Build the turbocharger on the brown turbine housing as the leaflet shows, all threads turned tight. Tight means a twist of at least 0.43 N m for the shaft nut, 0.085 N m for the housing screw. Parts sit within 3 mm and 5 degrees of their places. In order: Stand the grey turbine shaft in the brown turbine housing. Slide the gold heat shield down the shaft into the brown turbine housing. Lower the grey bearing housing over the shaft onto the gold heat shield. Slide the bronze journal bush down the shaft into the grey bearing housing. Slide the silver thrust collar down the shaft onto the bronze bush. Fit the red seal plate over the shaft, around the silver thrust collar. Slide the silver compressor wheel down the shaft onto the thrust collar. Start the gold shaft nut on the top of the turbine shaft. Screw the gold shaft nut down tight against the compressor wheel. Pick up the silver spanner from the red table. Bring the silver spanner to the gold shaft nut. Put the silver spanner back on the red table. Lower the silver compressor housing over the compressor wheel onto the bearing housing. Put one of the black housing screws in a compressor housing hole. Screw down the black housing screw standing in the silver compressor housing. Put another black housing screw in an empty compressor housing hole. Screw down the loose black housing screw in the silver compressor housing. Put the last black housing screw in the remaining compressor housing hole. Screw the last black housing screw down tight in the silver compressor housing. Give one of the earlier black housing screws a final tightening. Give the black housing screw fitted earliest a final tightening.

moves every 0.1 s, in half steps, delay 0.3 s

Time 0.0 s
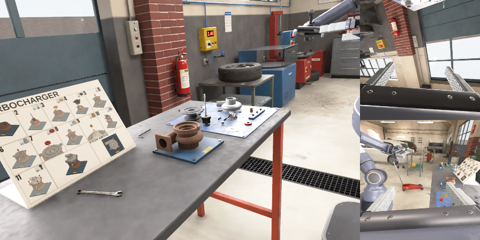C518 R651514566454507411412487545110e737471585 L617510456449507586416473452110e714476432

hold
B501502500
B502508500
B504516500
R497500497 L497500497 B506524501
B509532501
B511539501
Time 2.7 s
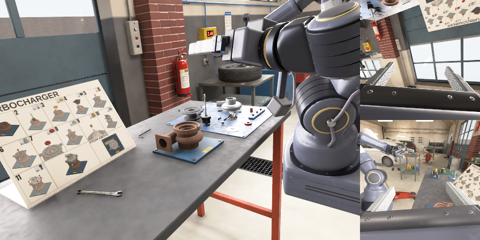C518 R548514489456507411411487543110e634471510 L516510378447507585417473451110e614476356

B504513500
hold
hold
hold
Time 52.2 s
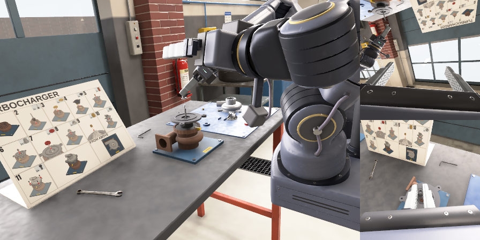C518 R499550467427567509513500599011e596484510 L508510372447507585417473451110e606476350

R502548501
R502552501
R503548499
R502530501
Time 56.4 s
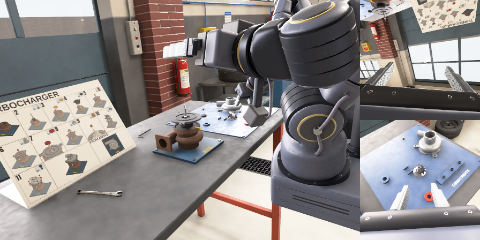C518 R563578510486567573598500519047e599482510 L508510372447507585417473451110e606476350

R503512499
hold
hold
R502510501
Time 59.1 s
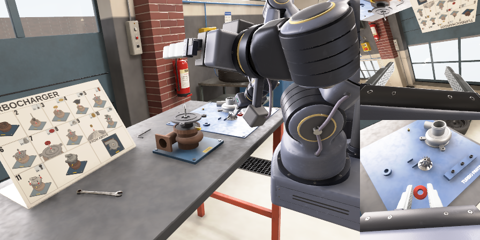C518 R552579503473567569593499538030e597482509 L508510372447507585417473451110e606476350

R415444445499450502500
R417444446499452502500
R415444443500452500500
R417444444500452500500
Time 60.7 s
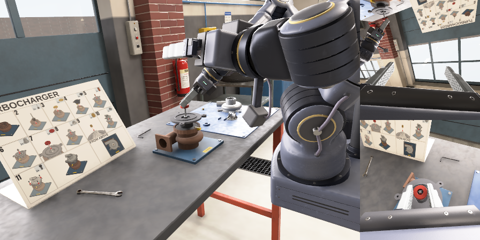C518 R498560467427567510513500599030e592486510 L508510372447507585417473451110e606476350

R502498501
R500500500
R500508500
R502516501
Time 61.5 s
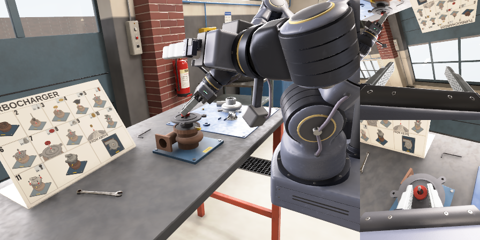C518 R498566467427567510514500599030e589488510 L508510372447507585417473451110e606476350

R502500501
hold
R502500501500500500510
R502498501499500502509
R500496500
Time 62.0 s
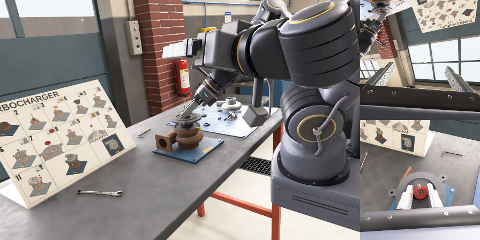C518 R498567467427567510514500599030e589489511 L508510372447507585417473451110e606476350

R502496501500500500500
R503498499
hold
hold
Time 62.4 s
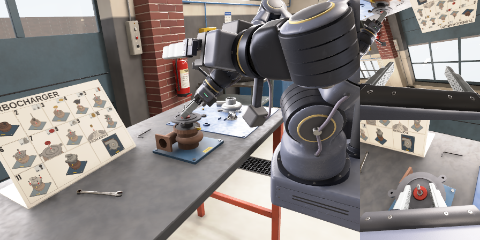C518 R498567468426567510514500599039e589489511 L508510372447507585417473451110e606476350

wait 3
R502472501
R503444503500500500515e529476497
R512420514500502500500
R524418530500506500500
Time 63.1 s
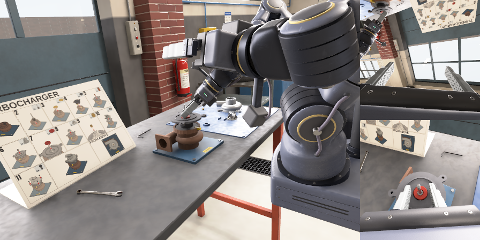C518 R498565467427567510514500599039e590488510 L508510372447507585417473451110e606476350

R545440553500512500500
R560478575500516500500
R570510588500520500500
R570524588500520500500
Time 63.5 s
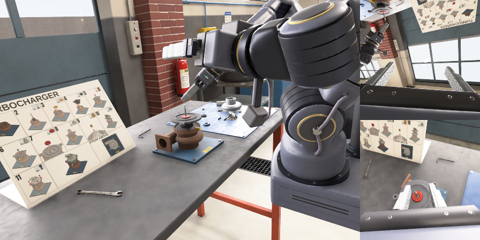C518 R503550473427567513518500598050e602480510 L508510372447507585417473451110e606476350

R568528585500520500500e566488504
R568530587500520500500
R568530585500518500500
R568528585500518500500
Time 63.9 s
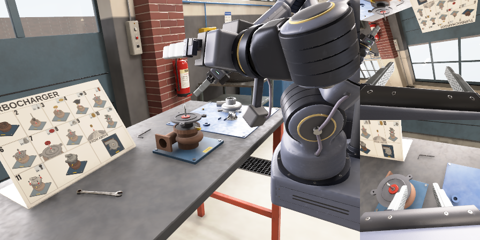C518 R517554491429567523531500595054e618476510 L508510372447507585417473451110e606476350

R570528588500520500500
R570530588500520500500
R570530588501520498500
R568530585501520498500
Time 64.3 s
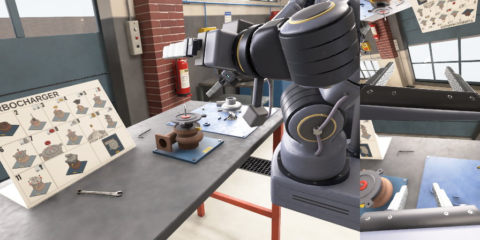C518 R530560508433567532543501590054e630474509 L508510372447507585417473451110e606476350

R566538582500518500500
R562550576500516500500e524524532
R549568559500514500500
R534582543502510501500
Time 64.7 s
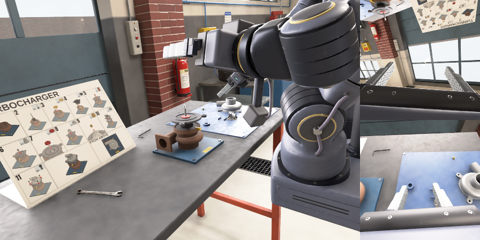C518 R544567525438567540555500584054e637474507 L508510372447507585417473451110e606476350

R518576520502506501500
R508558508
R502532501
hold
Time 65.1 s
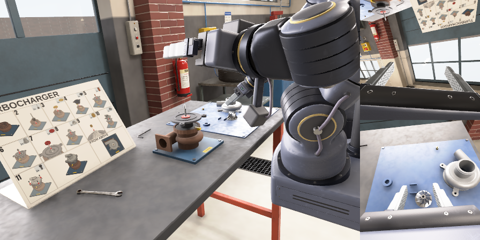C518 R552582535441567545561500580054e638485522 L508510372447507585417473451110e606476350

hold
hold
R500510500
R500522500
R500530500
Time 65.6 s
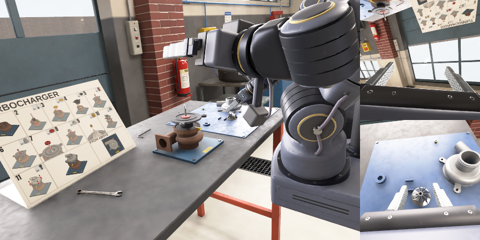C518 R552586535441567545561500579054e637490526 L508510372447507585417473451110e606476350

R499524497
R501514498
R501504498
hold
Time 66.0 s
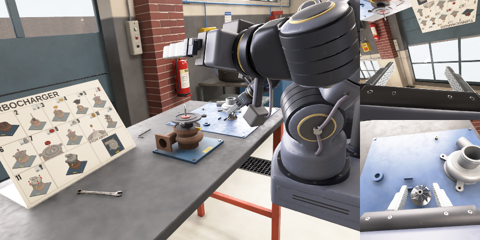C518 R552591535441567545561500579054e636495530 L508510372447507585417473451110e606476350

R500500500500500500474
R500500500
hold
hold
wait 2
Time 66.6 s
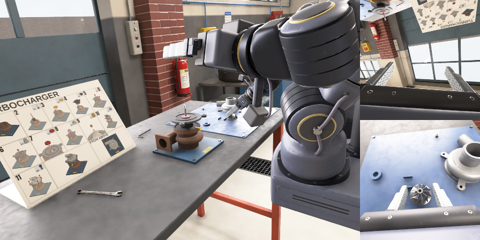C518 R552592535441567545561500579054e635496531 L508510372447507585417473451110e606476350

hold
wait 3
R500472500
R495444496
R478424474500494500500
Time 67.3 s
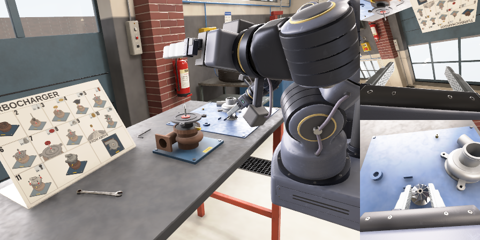C518 R552591535441567545561500579035e635496531 L508510372447507585417473451110e606476350

R461426449500488500500
R445432429500484500500
R438444420500482500500
R435450417500480500500
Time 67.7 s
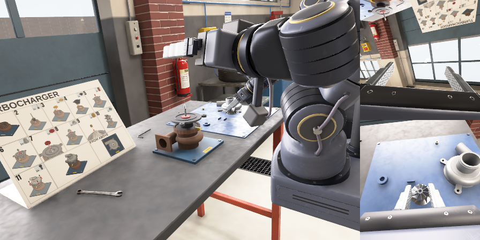C518 R549581532440567544559500581035e635483520 L508510372447507585417473451110e606476350

R435450417500480500500
R434450414500482500500
R435450417500482500500e463494489
R434450414499480502500
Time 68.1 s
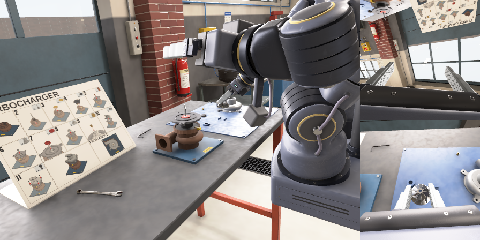C518 R536569515435567536548500588035e629477513 L508510372447507585417473451110e606476350

R435450417499480502500
R435450417500480500500
R435450417500482500500
R435450417500482500500
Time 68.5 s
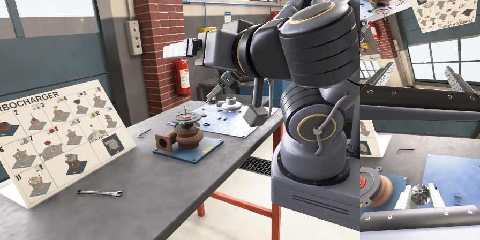C518 R523559498431567527536500593035e621476511 L508510372447507585417473451110e606476350

R438452415499480502500
R438456415499480502500e439516496
R442466421500482500500e437520495
R460500446500488500500
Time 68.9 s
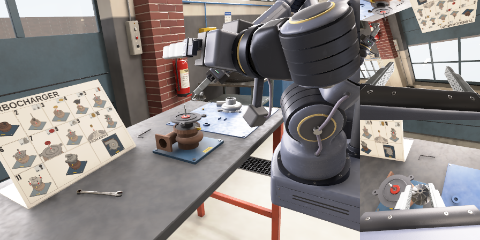C518 R509549481428567518524500597035e610477509 L508510372447507585417473451110e606476350

R480528474
R496530494499498502500
hold
hold
